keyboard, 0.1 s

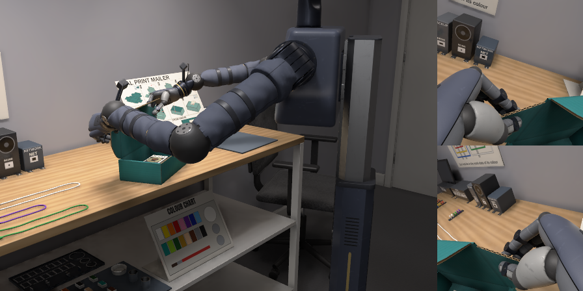R -249 378 1752, -27 57 -77, -95 -5 30, 0, tips 15 39 124, 21 53 125, 3 52 125, -12 52 121, -28 50 109. L -337 376 1475, 22 58 79, 95 5 -30, 0, tips 15 -38 124, 21 -51 126, 4 -52 125, -12 -51 122, -28 -49 110. Base. Camera 1418, 0 28 96, 100 1 0

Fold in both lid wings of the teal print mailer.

R> d1 e1 middle 0 -1 -1 L> d1 q1
